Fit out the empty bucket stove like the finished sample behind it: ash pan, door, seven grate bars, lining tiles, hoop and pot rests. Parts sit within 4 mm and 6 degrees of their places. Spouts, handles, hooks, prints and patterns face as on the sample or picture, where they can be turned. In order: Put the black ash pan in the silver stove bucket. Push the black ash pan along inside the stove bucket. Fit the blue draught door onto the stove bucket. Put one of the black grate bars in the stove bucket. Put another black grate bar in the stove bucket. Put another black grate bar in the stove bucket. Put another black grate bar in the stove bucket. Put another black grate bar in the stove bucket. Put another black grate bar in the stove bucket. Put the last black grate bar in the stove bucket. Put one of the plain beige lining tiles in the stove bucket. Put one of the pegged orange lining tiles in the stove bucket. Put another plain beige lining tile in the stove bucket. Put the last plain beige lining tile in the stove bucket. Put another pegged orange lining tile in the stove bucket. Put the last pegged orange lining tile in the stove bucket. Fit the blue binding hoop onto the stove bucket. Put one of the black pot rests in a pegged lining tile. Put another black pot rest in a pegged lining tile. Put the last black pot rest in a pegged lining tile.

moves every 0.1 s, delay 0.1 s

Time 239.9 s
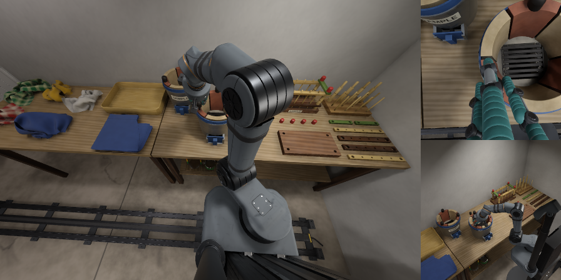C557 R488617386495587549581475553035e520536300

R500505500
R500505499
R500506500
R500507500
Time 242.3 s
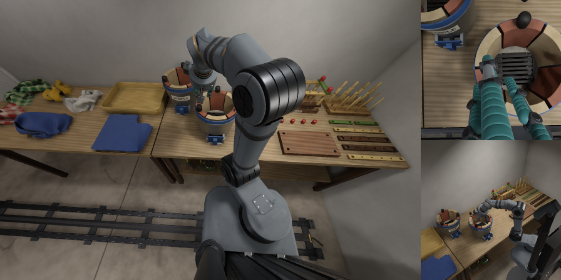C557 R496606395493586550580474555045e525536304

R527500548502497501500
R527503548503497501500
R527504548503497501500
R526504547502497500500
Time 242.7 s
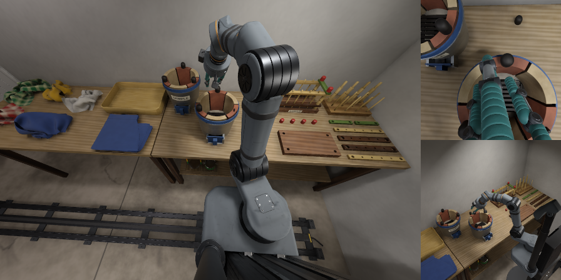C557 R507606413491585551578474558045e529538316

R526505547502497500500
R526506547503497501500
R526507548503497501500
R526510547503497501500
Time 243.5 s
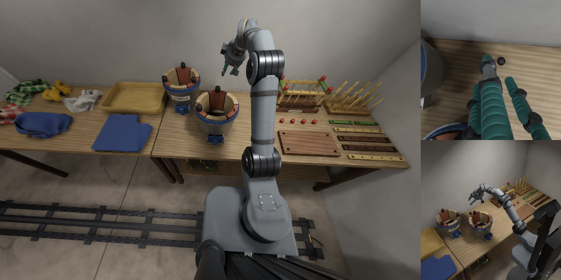C557 R529620453485583553573472563045e543558354

R512547524
R509550518502499500500
R506552512
R504553507
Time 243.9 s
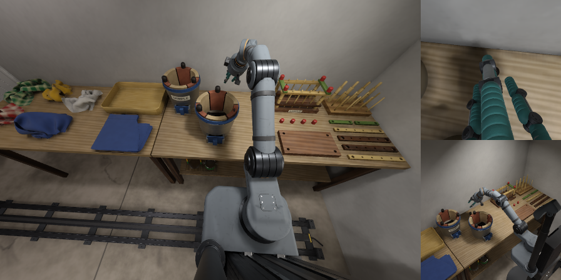C557 R534641461484583554571471564045e546569363

R501552503
R500548501
R500536500
R499523499
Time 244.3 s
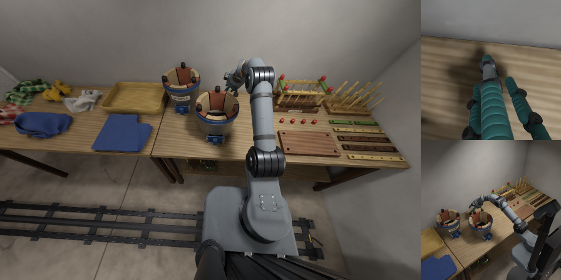C557 R534661462484582555571471564045e547577367

R499510499
hold
hold
R498509506
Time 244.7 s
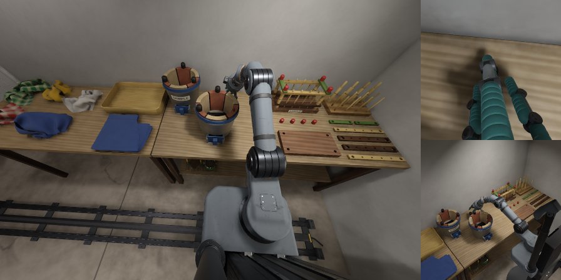C557 R534663462484582555571471564045e547578368

R496517512500500501500
R496519513
R497515510
R497510507
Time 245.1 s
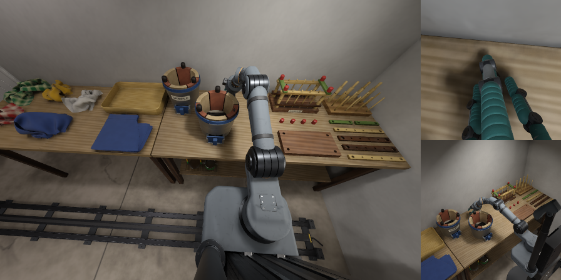C557 R533670466484582554572472564045e546587371

R498508506
R500505504
R500502502
hold
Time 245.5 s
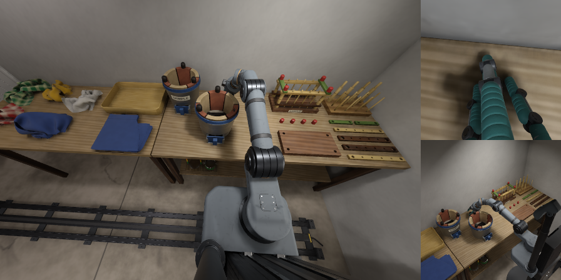C557 R532673468484582555572472564045e546591373

hold
R500500500500500500460
R500500500500500500460
R500500500500500500460
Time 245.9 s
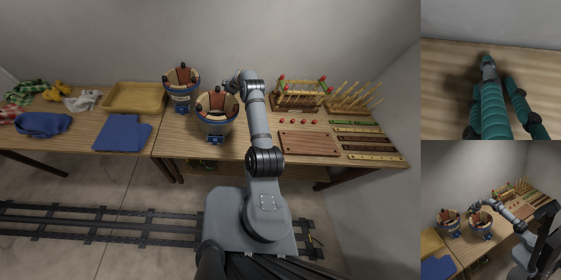C557 R532673468484582555572472564038e546591373

R500500500500500500462
hold
hold
R500499500
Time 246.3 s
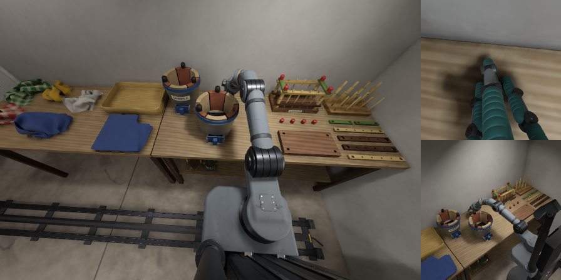C557 R532673468484582555572472564034e546591373

R500496500
R500491500
R500485500
R500483500
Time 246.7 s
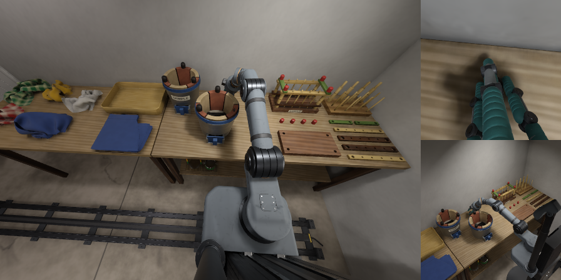C557 R532669468484582555572472564034e546589372

R500488500
hold
hold
hold
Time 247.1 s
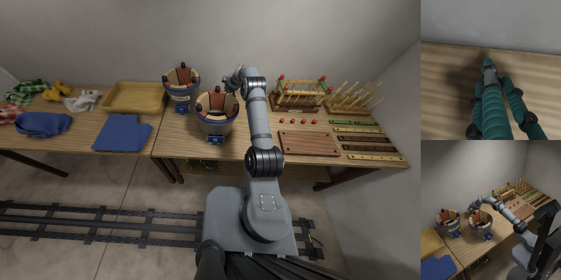C557 R532666468484582555572472564034e546588372

hold
hold
Re505502500
hold
Re508506500
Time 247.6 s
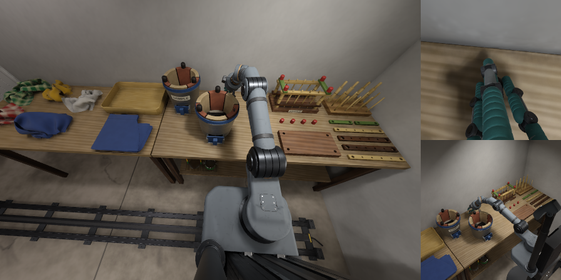C557 R532667468484582555572472564034e547588371

Re510509498
Re508510499
Re507510498
R499499500e506512498
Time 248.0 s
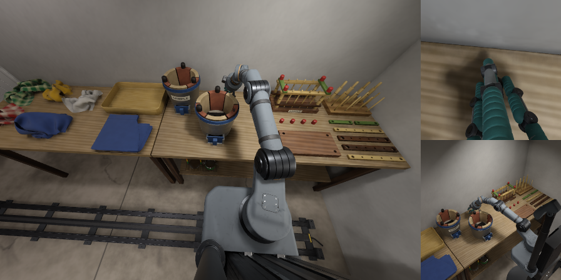C557 R532667468484582555572472564034e550593371

R500493500e504505498
R500486499
R499472499
R500460497
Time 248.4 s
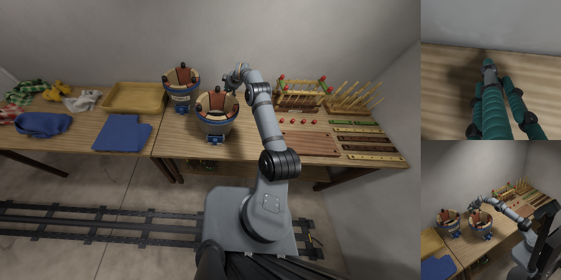C557 R532660468484582555572472564034e551591369

R501452493
R500451487
R500453479
R500457471
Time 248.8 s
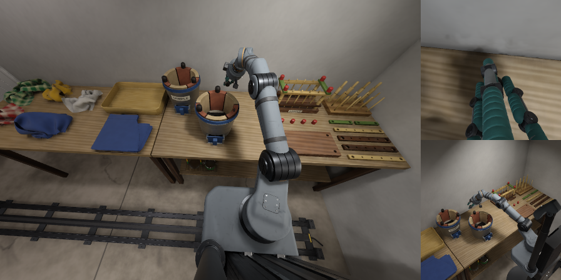C557 R532640463484582555572471563034e552576363

R501465463
R501472457
R500479452
R500482450
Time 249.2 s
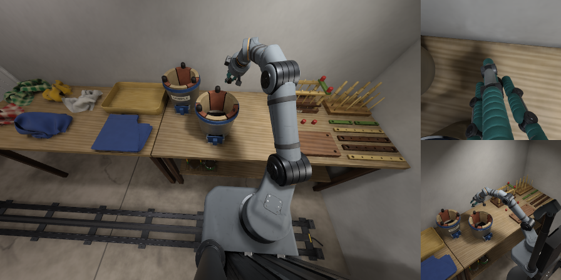C557 R532627448484581556572471563034e555563352

R501484450
R501484449498499501500
R500485449e514479457
R500484449
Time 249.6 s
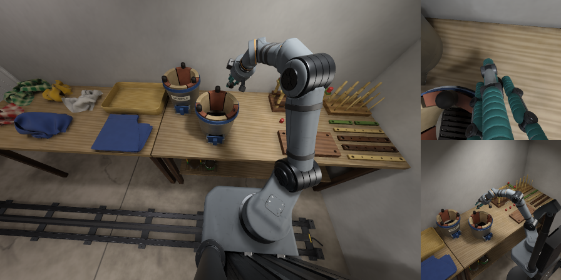C557 R532619423483581555572472564034e562547327

R501485449
R500486450
R500488449499500500500
R500490449
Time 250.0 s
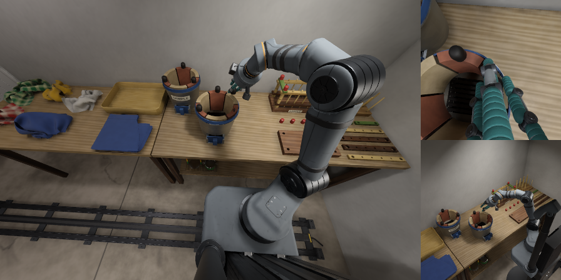C557 R532613404483581555572472564034e566541313

R501496451
R500504455
R500511470
R500514485
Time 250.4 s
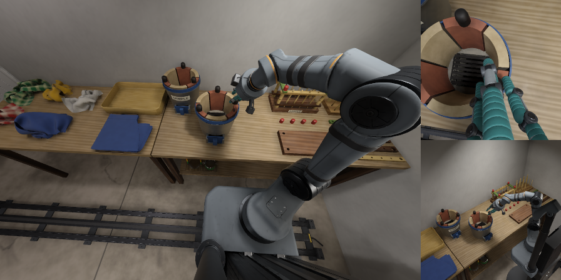C557 R533613384483581556572471564034e573536294

R499511495
hold
hold
hold
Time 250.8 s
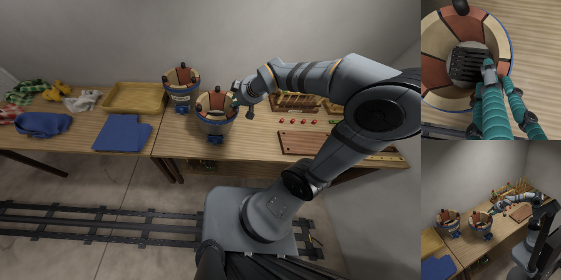C557 R532616382483582555572472564034e573536294

R501502500500500501500
R501504500499500502500
R501505500
R500505500
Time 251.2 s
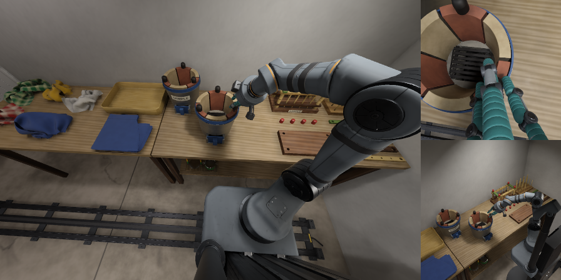C557 R533617382481582554572474564034e573536294

R500505500
R500506500
R500508499
R500508499
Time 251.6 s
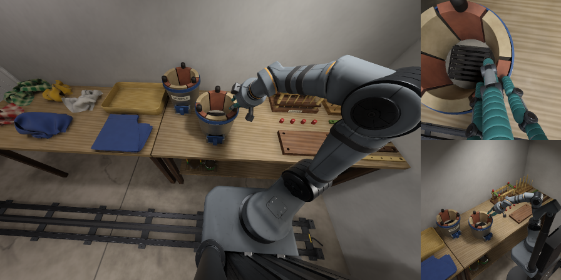C557 R533620382481582554572474564034e572536295

R500507500
R500506500
hold
hold
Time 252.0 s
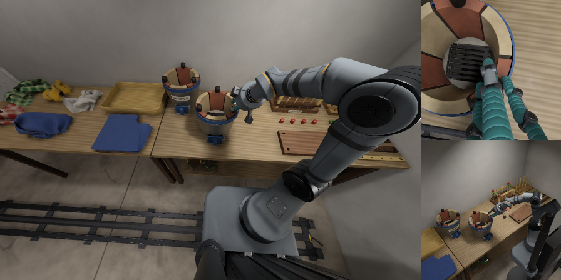C557 R533623382481582554572474564034e572537296

R500500499
hold
hold
R500500500500500500510
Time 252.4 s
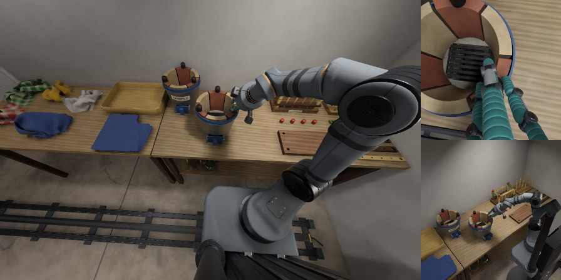C557 R533623382481582554572474564034e572537296

hold
hold
hold
R500499499
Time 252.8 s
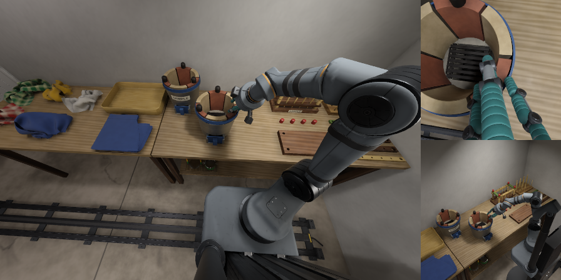C557 R533623382481582554572474564044e572537296

R501495496
R503488492
R504478486
R504468481
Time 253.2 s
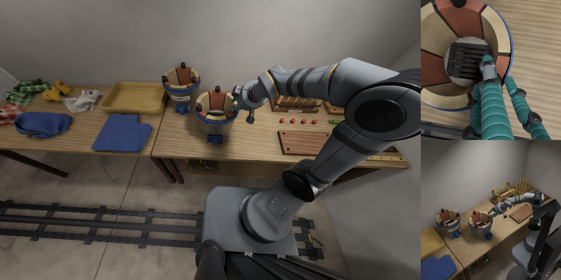C557 R534618379481582554572474564044e575536291

R502463479
R499463481500500500536
R498471486
R499482491
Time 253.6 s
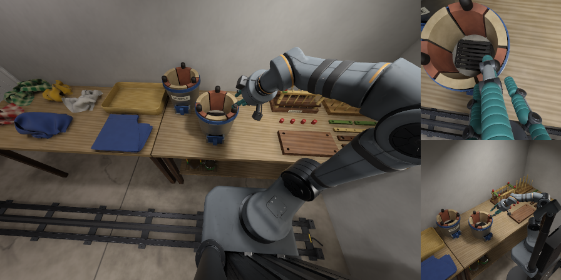C557 R534604372481582555572474564046e579536283

R499492496
hold
hold
hold
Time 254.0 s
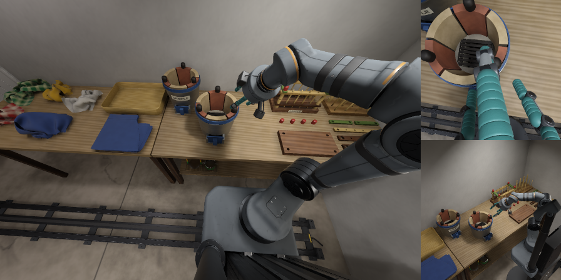C557 R534601370481582554572474564078e581536281

hold
hold
hold
hold
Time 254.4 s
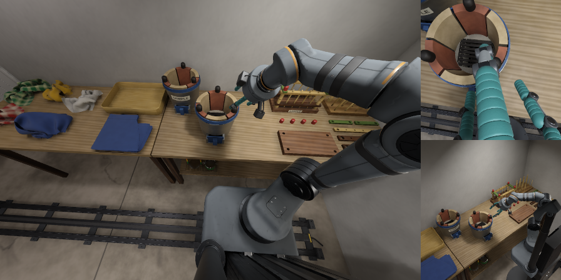C557 R534601370481582554572474564080e581536281

hold
hold
hold
hold
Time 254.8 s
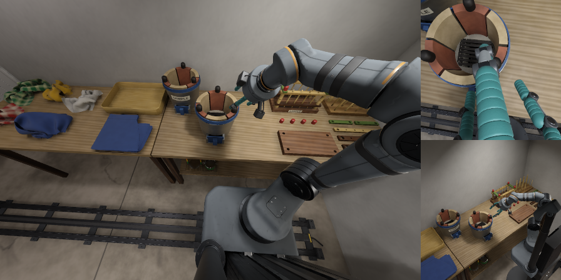C557 R534601370481582554572474564080e581536281

done
